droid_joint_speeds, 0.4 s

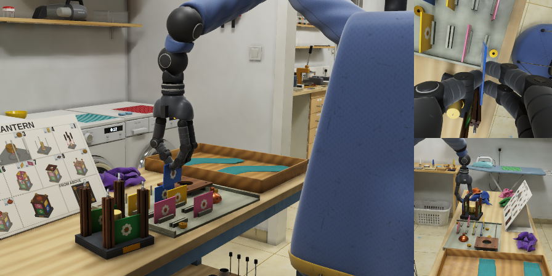R joints 125 23 -116 123 -64 22 -2, 607 -36 188, -1 0 -100, -99 -16 1, 0, tips 0 -10 176, 15 10 177, -15 9 178. Torso joints 626. Camera -242 975 506, 58 -79 -19, -81 -59 2

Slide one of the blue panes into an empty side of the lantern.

[0.09, -0.27, 0.08, -0.26, 0.01, 0.23, -0.85, 1.00, 0.000, 0.000, 0.000, 0.000, 0.000, 0.000, 0.000, 0.000, 0.000, 0.000]
